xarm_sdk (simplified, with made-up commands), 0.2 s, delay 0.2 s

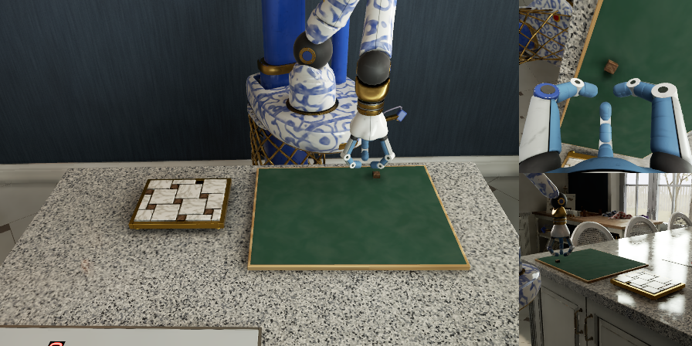R 403 -14 52, 1 0 -100, 89 -45 1, 26, tips 0 -21 132, 18 10 133, -18 10 133. Base. Camera 1227 -547 694, -79 25 -56, 33 94 -5
arm.set_servo_cartesian([403.5, -14.4, 51.5, 179.5, -0.3, 63.3])
arm.set_gripper_position(155)
arm.move_thumb(0.0, -21.1, 132.5)
arm.move_index(18.2, 10.2, 132.8)
arm.move_middle(-18.1, 10.4, 132.9)
base.move(0.0, 0.0, 0.0)

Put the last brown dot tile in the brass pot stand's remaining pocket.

arm.set_servo_cartesian([412.3, 14.6, 35.9, 179.6, -0.8, 63.1])
arm.move_thumb(0.0, -21.7, 132.5)
arm.move_index(19.0, 10.9, 132.8)
arm.move_middle(-18.3, 10.9, 132.8)
base.move(0.2, -0.2, 0.0)
